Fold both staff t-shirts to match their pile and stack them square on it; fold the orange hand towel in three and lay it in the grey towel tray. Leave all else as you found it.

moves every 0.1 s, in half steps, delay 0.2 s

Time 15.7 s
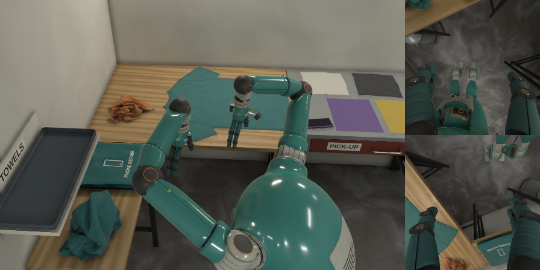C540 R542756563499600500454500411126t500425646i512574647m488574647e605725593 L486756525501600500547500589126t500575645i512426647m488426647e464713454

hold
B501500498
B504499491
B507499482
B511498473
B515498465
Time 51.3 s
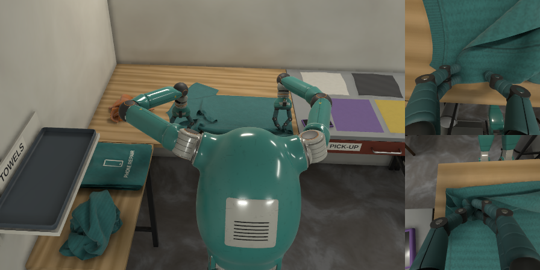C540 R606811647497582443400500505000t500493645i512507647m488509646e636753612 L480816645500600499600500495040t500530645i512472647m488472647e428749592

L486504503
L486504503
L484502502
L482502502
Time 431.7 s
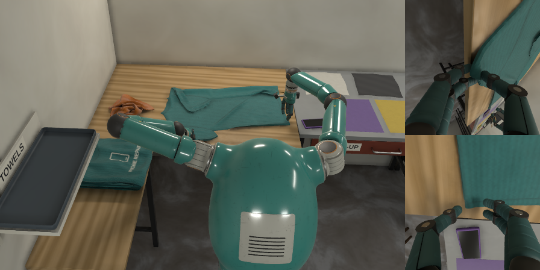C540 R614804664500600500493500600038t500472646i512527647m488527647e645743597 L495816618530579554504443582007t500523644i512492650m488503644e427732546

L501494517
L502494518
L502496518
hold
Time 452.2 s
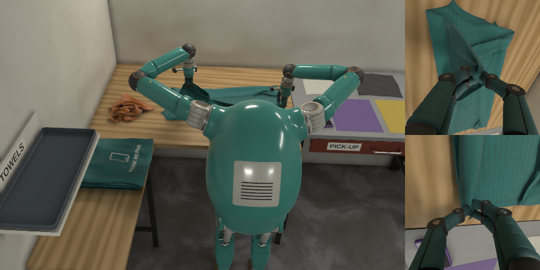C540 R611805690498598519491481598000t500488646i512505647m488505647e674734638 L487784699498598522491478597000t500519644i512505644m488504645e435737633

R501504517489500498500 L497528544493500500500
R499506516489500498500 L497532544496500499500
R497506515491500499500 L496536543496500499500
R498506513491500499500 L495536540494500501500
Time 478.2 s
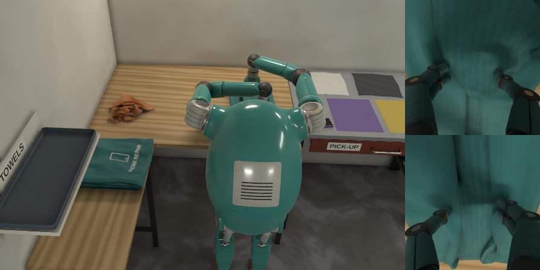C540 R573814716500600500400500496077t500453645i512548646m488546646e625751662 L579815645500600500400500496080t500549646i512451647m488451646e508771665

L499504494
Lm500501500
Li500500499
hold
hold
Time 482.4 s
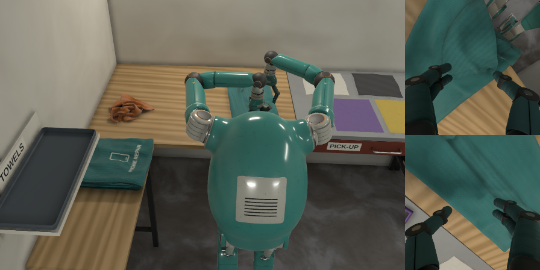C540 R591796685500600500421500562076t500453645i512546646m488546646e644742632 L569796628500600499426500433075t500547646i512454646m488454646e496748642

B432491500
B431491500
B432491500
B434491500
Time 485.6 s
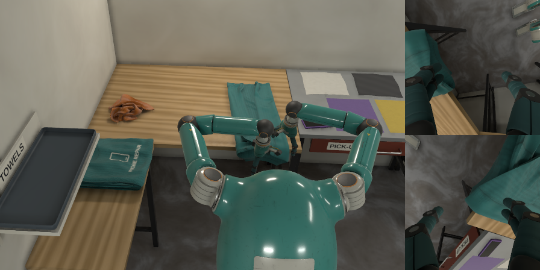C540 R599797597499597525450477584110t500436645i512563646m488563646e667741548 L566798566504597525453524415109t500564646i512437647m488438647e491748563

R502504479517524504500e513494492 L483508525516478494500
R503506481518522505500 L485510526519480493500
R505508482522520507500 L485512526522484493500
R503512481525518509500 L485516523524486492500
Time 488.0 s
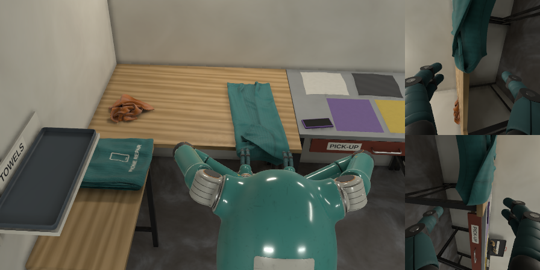C540 R601820585505525597501403525110t500436646i512563646m488563646e666778543 L554822588505525597499597475109t500564646i512437647m488438647e486779556

hold
hold
hold
R501504510e497494505 L499502509
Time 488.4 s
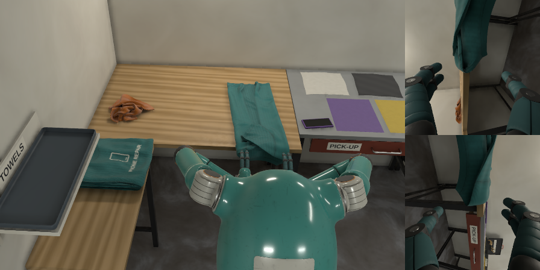C540 R601822585505521598501402521110t500436646i512563646m488563646e665780543 L553823588505520598499598480109t500564646i512437647m488438647e487781556

R500506519e496492507 L500504519
R500508526e497494505 L500506526
R498508528 L500506529
R501508532 L499508531
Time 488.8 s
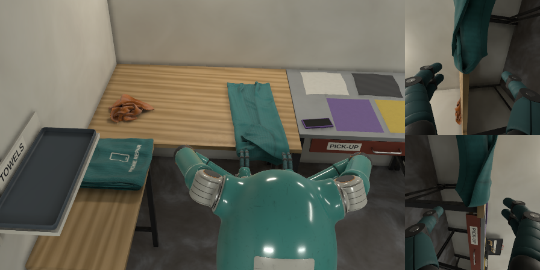C540 R601823590505521598501402521110t500436646i512563646m488563646e665779544 L553824592505521598499598479109t500564646i512437647m488438647e486780556

R501508532 L500506533
R501506534501498498500 L500506536499502502500e499486504
R502504537 L500504536e501484506
R502502537500500500500 L500502536e499488504
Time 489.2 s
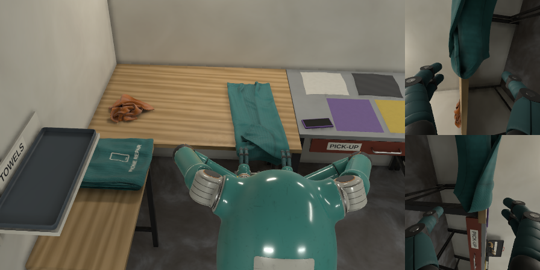C540 R601824597505521598500402521110t500436646i512563646m488563646e665779544 L553825599505521598499598479109t500564646i512437647m488438647e486778556

R501502534 L502502537e501492503
R502502533 L502500537e502492504
R502502533 L503500535e502492504
R503502531 L501502532e503494502
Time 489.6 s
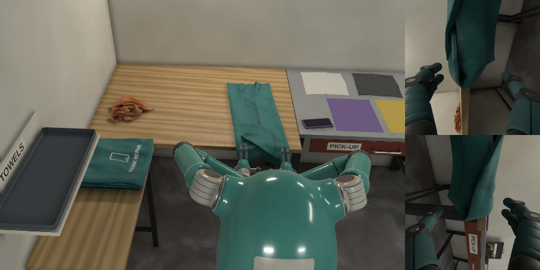C540 R601825604505521598501402521110t500436646i512563646m488563646e664777545 L553826606505521598498598479109t500564646i512437647m488438647e486776557

R502498530 L502500530e503494502
R500500526 L502500526e503496502
R500502522 L503500521e503496502
L501498513
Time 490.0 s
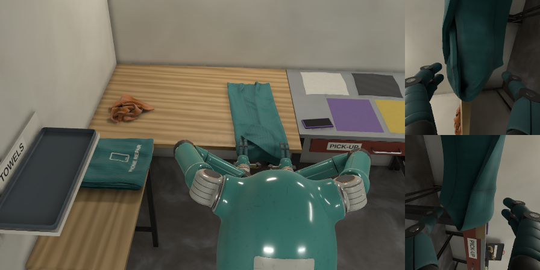C540 R602825611505521598501402521110t500436646i512563646m488563646e663776546 L554826613505521598498598479109t500564646i512437647m488438647e486775558

R501500503
hold
hold
R503498502 L495498504
R507496504 L492496509
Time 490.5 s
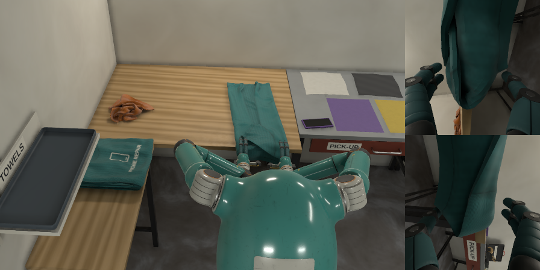C540 R602825612505521598501402521110t500436646i512563646m488563646e663775546 L554826614506521598499598479109t500564646i512437647m488438647e487774558

R508496506 L491494511
R508496506 L491496511500498500500
R510496507 L491496511
R508496506 L492494509
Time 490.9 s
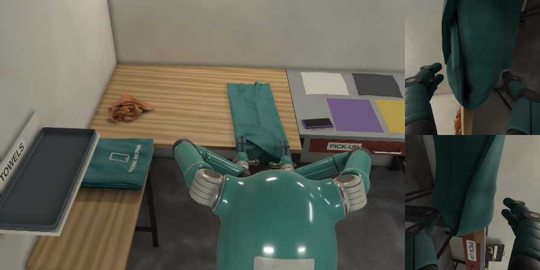C540 R603824613505521598501402521110t500436646i512563646m488563646e665774546 L552825616505521598499598479109t500564646i512437647m488438647e485773558

L494496506
hold
R500500500
hold
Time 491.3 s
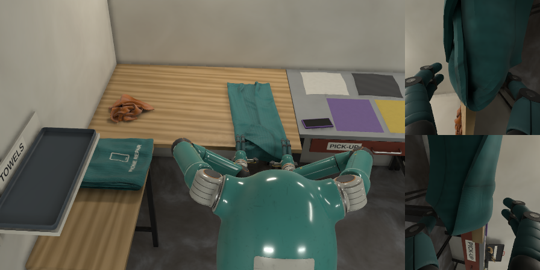C540 R605824613505521598501402521110t500436646i512563646m488563646e665774546 L551824618505521598499598479109t500564646i512437647m488438647e484773558

Rt500504500i500495500m500495500 Lt500495500i500504500m500504500
R500498500502500501500t500505500i500494500m500494500 L503498499i500505500m500505500
R501496498i500494500 L505498496501500498500t500495500i500505500
R501496498t500503500i500494500m500494500 L503496495i500505500m500505500
R499494497i500494500m500494500 L501498496i500505500m500505500
R499494497t500502500i500494500m500494500 L498496496t500498500i500505500m500505500
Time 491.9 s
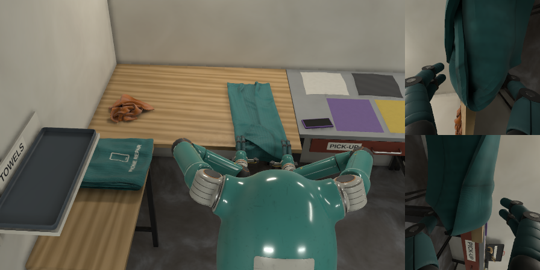C540 R605823613505520598501402520099t500441645i512557646m488557646e666774545 L551824617505521598499598479099t500559646i512442646m488443647e484773558

R499494497t500503500i500494500m500494500 Lt500498500i500505500m500505500
R499496497t500504500i500494500m500494500 L501498496t500497500i500506500m500505500
R499496497t500504500i500494500m500494500e498492503 L501496496t500497500i500506500m500505500
R501494498t500504500i500494500m500494500 L501496496t500496500i500506500m500505500
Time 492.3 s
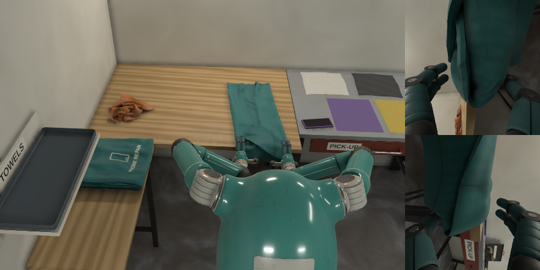C540 R604822612505520598501402520089t500444646i512550646m488550646e666773545 L551823616505520598499598480091t500557646i512448646m488448647e484773558

R499494497t500504500i500494500m500494500 L499496497t500496500i500505500m500505500
R501496496t500505500i500494500m500495500 L501498496t500496500i500505500m500505500
R499496497t500505500i500494500m500495500 L501498496t500496500i500505500m500505500
R499496497t500505500i500495500m500495500 L501498496t500496500i500505500m500505500
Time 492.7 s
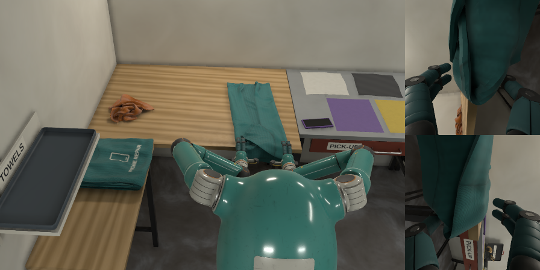C540 R604821612505520598501402520078t500449646i512543646m488543646e666772546 L551823615505520598499598480081t500552646i512454646m488454647e484773558

R499494497t500505500i500495500m500495500 L498498496t500496500i500505500m500505500
R501494496t500504500i500495500m500495500 L499496494t500496500i500505500m500505500
R501496496t500504500i500495500m500495500 Lt500496500i500505500m500505500
R501496496t500505500i500495500m500495500 L501496496t500496500i500505500m500505500
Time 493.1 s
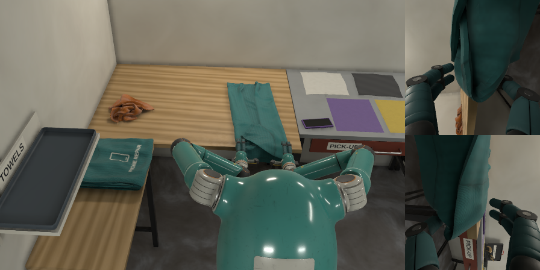C540 R604820611505520598501402520065t500455645i512536646m488537646e667771546 L551822614505521598499598479069t500547646i512461646m488460647e483772557

R501496496t500505500i500495500m500495500 Lt500496500i500505500m500505500
R499496494t500505500i500495500m500495500 L499496494t500496500i500505500m500505500
R498496496t500505500i500496500m500495500 Lt500495500i500505500m500505500e499492504
R499496497t500505500i500495500m500495500 L501498496t500495500i500505500m500505500
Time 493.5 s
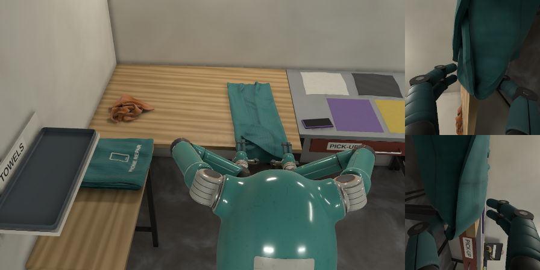C540 R604819610505520598501402520056t500459646i512532646m488532646e667771545 L551821613505520598499598480061t500543646i512465646m488465647e483772557

R501496498t500505500i500496500m500495500 Lt500495500i500505500m500505500
R501496498t500505500i500496500m500495500 L499498497t500495500i500505500m500505500
R499498497t500505500i500496500m500495500 Lt500495500i500505500m500505500
R499498497t500505500i500496500m500496500 L499500497t500495500i500505500m500505500
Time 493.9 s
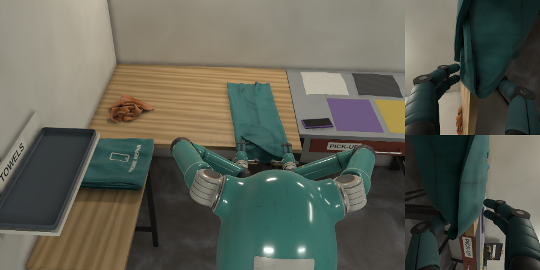C540 R604818609505520598501402520045t500465646i512527646m488527646e667771545 L551821613505520598499598480050t500538646i512471646m488470647e483772558

R499496497t500505500i500496500m500496500 L499500497t500495500i500505500m500505500
Rt500505500i500496500m500496500 Lt500495500i500505500m500505500
R501498498t500505500i500496500m500496500 L498498499t500494500i500505500m500505500
R501498498t500505500i500496500m500496500 L499498497t500494500i500505500m500505500
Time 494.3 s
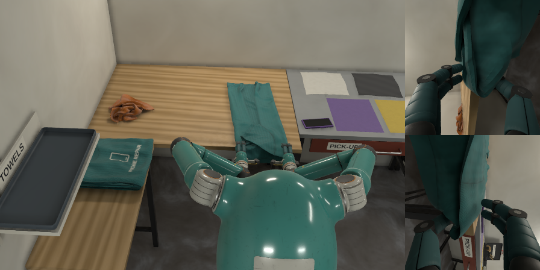C540 R604817609505520598501402520035t500471646i512523646m488522646e668771545 L551821612505520598499598480039t500532646i512476646m488475647e483772558

R499498497t500505500i500496500m500496500 Lt500494500i500505500m500505500
Rt500505500i500496500m500496500 Lt500494500i500505500m500505500
Rt500505500i500496500m500496500 L500502500t500494500i500505500m500505500
Rt500505500i500496500m500496500 Lt500494500i500505500m500506500
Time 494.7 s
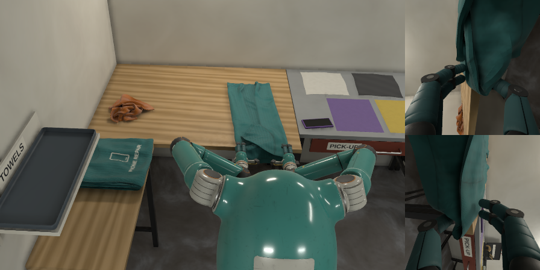C540 R604817608505520598501402520023t500477646i512518646m488517646e668771545 L551820612505520598499598480025t500524646i512482647m488481647e483771558

Rt500505500i500496500m500496500 L499502497t500494500i500505500m500506500
Rt500505500i500496500m500496500 Lt500494500i500505500m500506500
Rt500505500i500496500m500496500 L500502500t500494500i500505500m500506500
Rt500505500i500496500m500496500 Lt500494500i500505500m500506500
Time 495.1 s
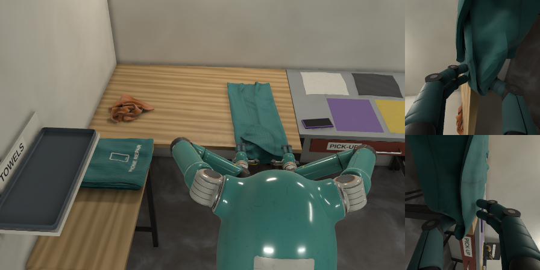C540 R604817608505520598501402520013t500483646i512513646m488513646e668771545 L551821612505520598499598480013t500517646i512487647m488487647e483772558

Rt500505500i500496500m500495500 L500502500t500494499i500506499m500507499
Rt500505500i500496500m500495500 Lt500493499i500507499m500508499
Rt500505500i500496500m500495500 L500504500t500493499i500507499m500508499
R500500500t500505500i500496500m500495500 Lt500498499i500503499m500504498
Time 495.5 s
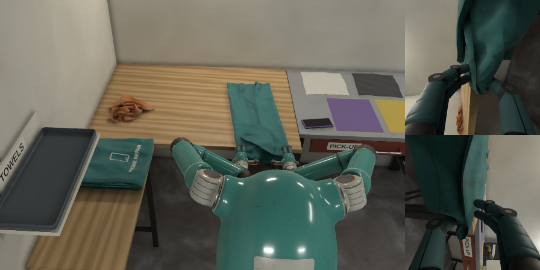C540 R604817608505520598501402520004t500488646i512509646m488509647e668771545 L551821612505520598499598480008t500514646i512489648m488489648e483772558

Rt500506500i500495500m500494500 Lt500488495i500511496m500513495
Rt500507499i500494500m500493499 Lt500479489i500519491m500520490
Rt500502499m500492499 Lt500472485i500524488m500525488
Ri500492499m500496498 Lt500475486
